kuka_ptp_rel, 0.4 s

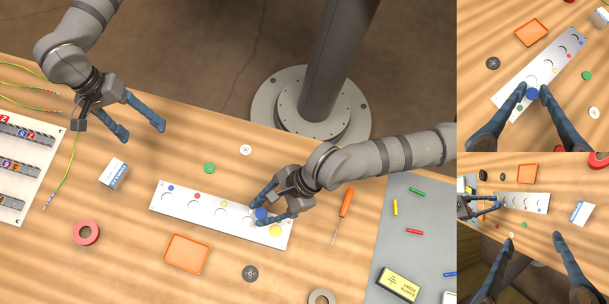R joints 84 23 -78 34 -105 110 -58, 701 -202 174, -8 51 -86, 53 -71 -47, 90. L joints 58 32 -65 84 -141 72 -12, 686 115 51, 43 -33 -84, -61 -79 0, 29. Camera 945 208 1147, -29 -21 -93, -55 83 -1

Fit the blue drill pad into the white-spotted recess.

R: PTP_REL {A1 0.01, A2 -0.10, A3 -0.03, A4 -0.26, A5 0.00, A6 0.06, A7 -0.19}
L: PTP_REL {A1 0.95, A2 -2.16, A3 -0.47, A4 -3.62, A5 0.55, A6 0.02, A7 -1.34}
L: GRIP(24.8)
